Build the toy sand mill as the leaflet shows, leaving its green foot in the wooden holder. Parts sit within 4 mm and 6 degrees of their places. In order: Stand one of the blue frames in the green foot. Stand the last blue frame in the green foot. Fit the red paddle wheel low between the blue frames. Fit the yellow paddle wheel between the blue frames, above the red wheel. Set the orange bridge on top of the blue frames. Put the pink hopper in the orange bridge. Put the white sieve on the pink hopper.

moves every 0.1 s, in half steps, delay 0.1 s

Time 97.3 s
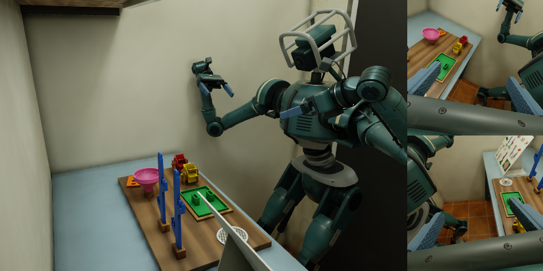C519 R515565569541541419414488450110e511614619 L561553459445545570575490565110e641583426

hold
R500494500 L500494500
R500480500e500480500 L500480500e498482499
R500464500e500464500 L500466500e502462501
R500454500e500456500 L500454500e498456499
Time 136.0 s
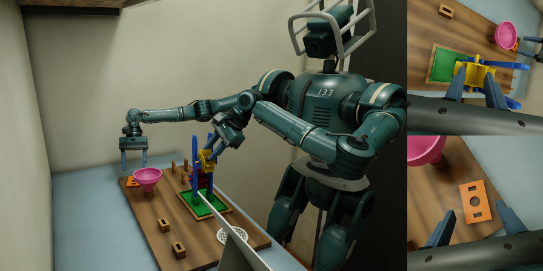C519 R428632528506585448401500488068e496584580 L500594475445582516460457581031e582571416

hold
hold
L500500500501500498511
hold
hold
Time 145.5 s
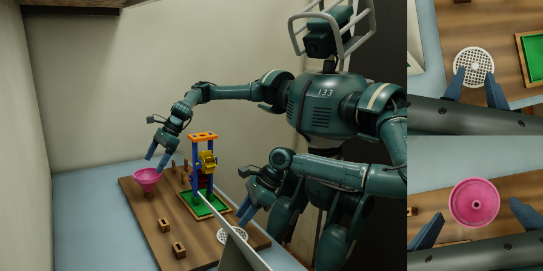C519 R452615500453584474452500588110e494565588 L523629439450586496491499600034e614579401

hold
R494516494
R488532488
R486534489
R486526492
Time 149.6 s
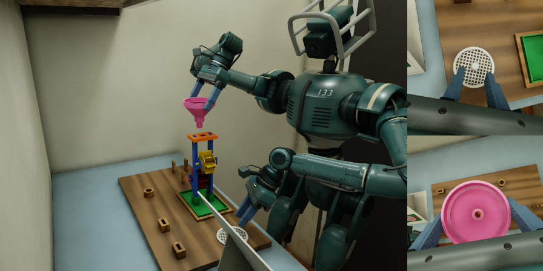C519 R494559486453584474451500587100e495534568 L523630438450586496491499600034e614579401

R502506497
hold
hold
R500506500
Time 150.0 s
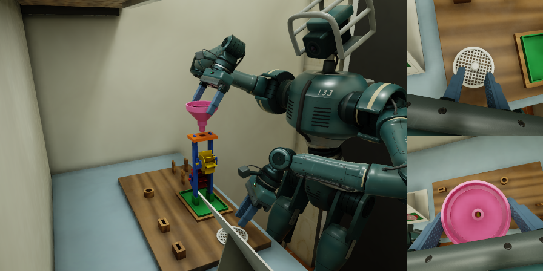C519 R495560485453584474451500587100e495534567 L523629439450586496491499600034e614579401

R502514501502500501500
R500522500
R500528500
R499534502
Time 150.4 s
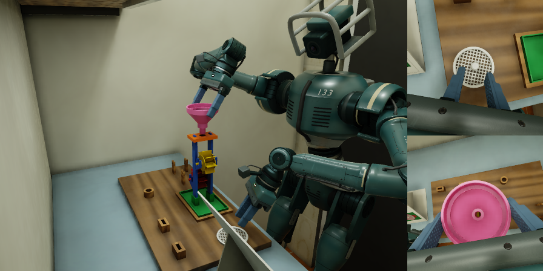C519 R495564485453584474451499587100e495536567 L523629439450586496491499600034e614579401

R499536502
R500522500
hold
hold
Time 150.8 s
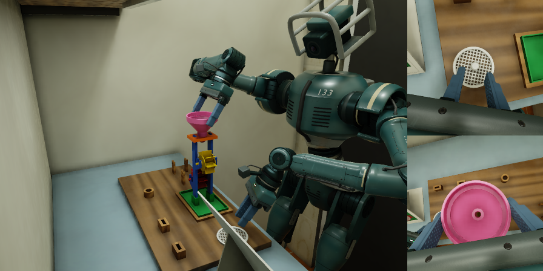C519 R495569485453584474451499587100e494539568 L523629439450586496491499600034e614579401

hold
R498502499500500500510
hold
hold
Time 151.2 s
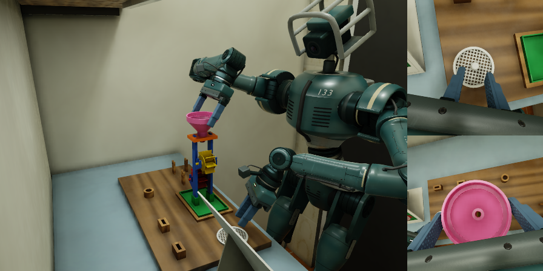C519 R495569485453584474451499587110e494539568 L523629438450586496491499600034e614579401

hold
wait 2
R514476508 L491522499497500501500
R525450517 L482540499497500501494
R520438526 L481540500
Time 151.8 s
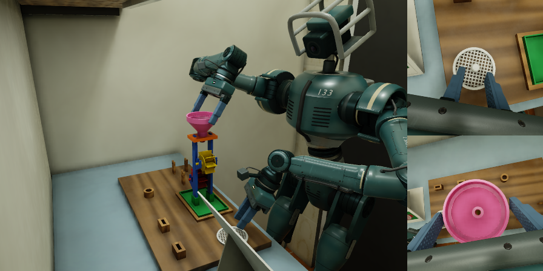C519 R497566486453584474451499587110e494538568 L522633438450586495491501600034e614580402

R498440531e514462531 L484530500
R457460537501502498500e512474554 L486524501
R423482540499502497500e506502557 L488518500500500500472
R407492540499502497500 L492512498
